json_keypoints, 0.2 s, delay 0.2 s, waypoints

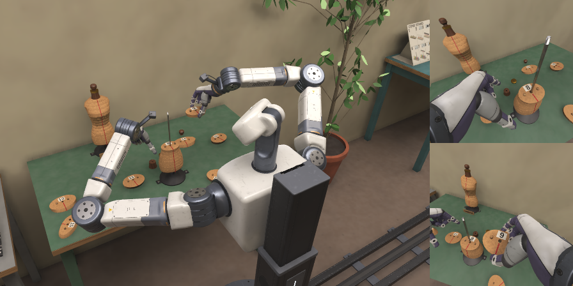R 513 -3 1118, 4 42 -91, 100 -6 2, 40, tips 15 9 124, 15 84 125, 6 45 62, -10 43 56, -22 42 51. L 540 202 1002, -3 -45 -89, -100 6 0, 65, tips 15 8 124, 15 -99 126, 6 -44 74, -10 -40 66, -22 -39 59. Base. Camera -626 592 1889, 69 -42 -59, -51 -86 1
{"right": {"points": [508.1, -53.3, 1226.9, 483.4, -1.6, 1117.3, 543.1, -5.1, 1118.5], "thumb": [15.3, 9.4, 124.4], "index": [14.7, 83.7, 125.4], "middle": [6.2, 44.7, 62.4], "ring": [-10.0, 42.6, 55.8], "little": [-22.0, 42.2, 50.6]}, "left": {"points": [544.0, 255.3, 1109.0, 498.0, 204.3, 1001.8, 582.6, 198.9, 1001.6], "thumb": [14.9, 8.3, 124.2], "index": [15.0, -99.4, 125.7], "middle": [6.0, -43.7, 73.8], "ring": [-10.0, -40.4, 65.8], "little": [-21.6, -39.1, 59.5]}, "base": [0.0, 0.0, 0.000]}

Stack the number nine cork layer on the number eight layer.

{"right": {"points": [515.2, -17.3, 1266.9, 498.6, 34.5, 1157.6, 543.0, 31.2, 1158.4], "thumb": [16.2, 25.1, 123.4], "index": [15.7, 69.1, 124.5], "middle": [6.2, 44.9, 63.2], "ring": [-9.6, 41.4, 56.9], "little": [-21.7, 42.2, 50.5]}, "left": {"points": [543.5, 255.6, 1109.0, 498.3, 204.5, 1001.6, 582.4, 199.1, 1001.8], "thumb": [15.0, 9.2, 123.8], "index": [14.9, -101.7, 124.7], "middle": [6.0, -43.8, 72.7], "ring": [-10.1, -40.2, 65.4], "little": [-21.2, -39.0, 58.9]}}
